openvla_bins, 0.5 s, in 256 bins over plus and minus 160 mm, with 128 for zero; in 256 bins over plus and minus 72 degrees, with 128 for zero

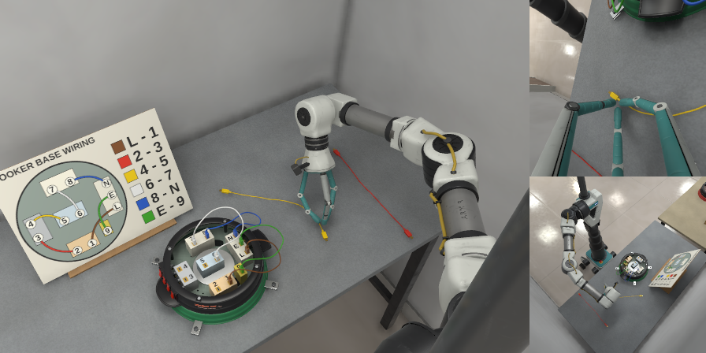R 155 114 1329, 11 93 36, -23 -33 92, 8, tips 0 -10 200, 9 5 199, -9 6 200. Base. Camera 1127, 1 -64 -77

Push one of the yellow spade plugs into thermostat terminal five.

130 141 136 128 127 127 12 128 128 128 128 128 128 128 128 128 128 128 128
